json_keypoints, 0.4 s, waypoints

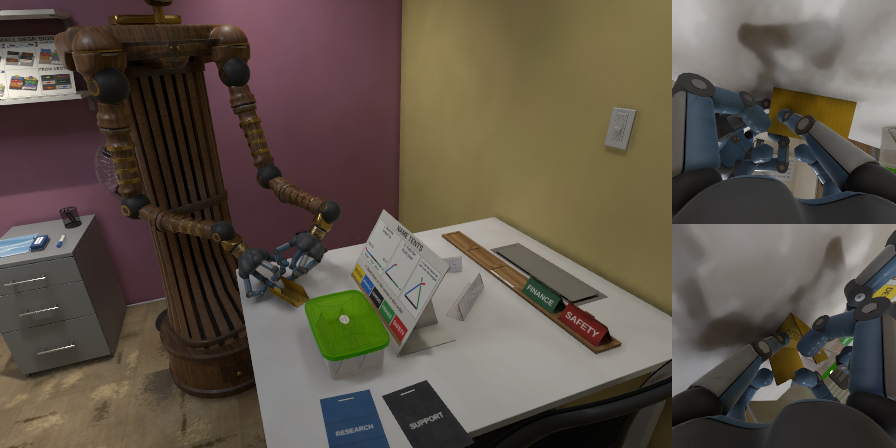R 610 -2 17, 64 30 -70, 74 -3 67, 16, tips 0 -1 179, 34 0 132, 0 34 132, -34 0 132. L 623 41 49, -10 -67 -73, 55 58 -60, 15, tips 0 0 179, 34 0 132, 0 -34 132, -34 0 132. Base. Camera 1653 -617 814, -68 60 -42, 67 74 -5
{"right": {"points": [532.7, -38.3, 101.7, 596.5, -1.4, 5.4, 623.2, -2.4, 29.4], "thumb": [0.0, -1.3, 179.1], "index": [34.4, 0.1, 131.7], "middle": [0.2, 34.2, 131.9], "ring": [-34.0, 0.0, 131.7]}, "left": {"points": [634.5, 121.7, 137.0, 632.4, 51.0, 38.6, 613.2, 30.9, 59.5], "thumb": [0.0, 0.1, 178.7], "index": [34.2, 0.1, 132.1], "middle": [0.1, -34.2, 132.2], "ring": [-34.2, -0.2, 132.1]}, "base": [0.0, 0.0, 0.000]}

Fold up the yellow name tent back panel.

{"right": {"points": [531.9, -37.9, 99.8, 592.0, -1.0, 0.3, 624.9, -2.1, 29.4], "thumb": [0.0, -9.2, 183.0], "index": [34.7, 0.0, 131.5], "middle": [0.2, 34.3, 131.9], "ring": [-34.1, 0.0, 131.7]}, "left": {"points": [634.7, 116.2, 133.2, 632.9, 45.1, 35.1, 614.0, 25.3, 55.7], "thumb": [0.0, -0.1, 178.6], "index": [34.2, 0.1, 132.0], "middle": [0.1, -34.4, 131.5], "ring": [-34.2, 0.5, 132.9]}, "base": [0.0, 0.1, 0.000]}
